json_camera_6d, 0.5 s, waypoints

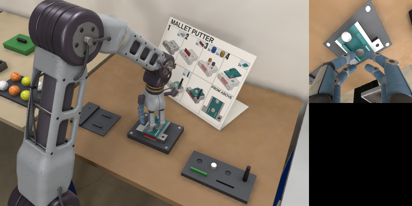R -17 73 1066, -11 78 62, 43 60 -67, 21, tips 18 -19 147, 18 19 146, -18 18 147, -18 -18 147. Base. Camera 842, -1 -74 -67
{"arm": {"position": [-0.017, 0.073, 1.066], "rotation": [0.895, -0.195, 0.401, 0.432, 0.600, -0.673], "gripper": 0.021, "thumb": [0.018, -0.019, 0.147], "index": [0.018, 0.019, 0.146], "middle": [-0.018, 0.018, 0.147], "ring": [-0.018, -0.018, 0.147]}, "base": [0.000, 0.000, 0.000]}

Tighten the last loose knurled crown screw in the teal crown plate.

{"arm": {"position": [0.000, 0.079, 1.059], "rotation": [-0.087, -0.561, 0.823, 0.996, -0.073, 0.056], "gripper": 0.021, "thumb": [0.018, -0.019, 0.147], "index": [0.018, 0.019, 0.146], "middle": [-0.018, 0.018, 0.147], "ring": [-0.018, -0.018, 0.147]}, "base": [0.000, 0.000, 0.000]}
